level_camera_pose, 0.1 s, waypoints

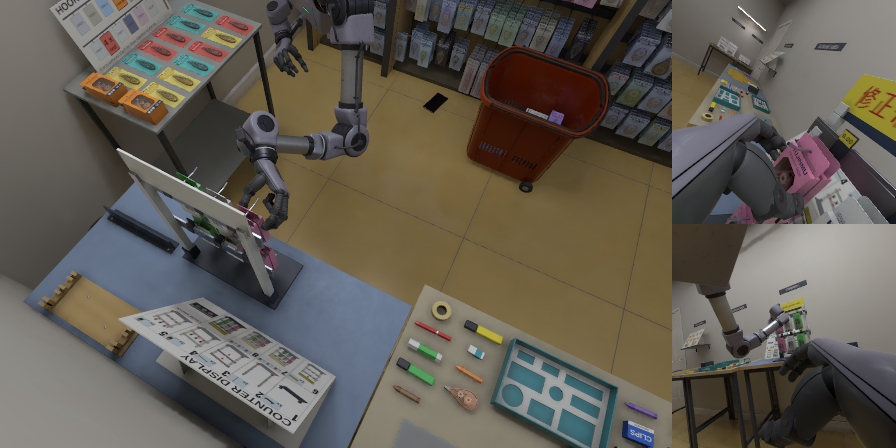R -138 1018 1194, 59 47 -66, -44 -50 -74, 64, tips 15 7 124, 24 86 125, 5 86 126, -11 40 66, -27 38 60. L -186 788 445, -46 33 -83, -87 1 49, 50, tips 15 -13 124, 23 -78 125, 5 -78 124, -12 -43 56, -28 -40 51. Base. Camera 1072, -1 88 48, 100 1 0
R465754548559547434456450426064t500500500i500500500m500500500r500500500l500500500 L454697361454533417413501549050t500500500i500500500m500500500r500500500l500500500 B500500500

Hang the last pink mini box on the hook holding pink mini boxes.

R465754548558546434455450426063 L454697362454532417413501549049t500501500
